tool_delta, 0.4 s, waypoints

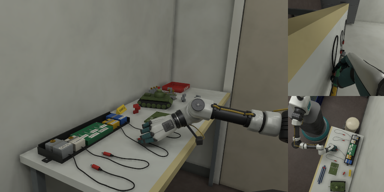R 9 394 779, -70 55 46, -56 -3 -83, 7, tips 15 31 125, 16 62 125, 6 44 75, -10 40 66, -21 39 59. Base. Camera 406, 1 27 96, 100 -3 0

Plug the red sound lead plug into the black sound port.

R500500500500501499493t500505500i501496500m500500500r500500500l500500501 B500500500
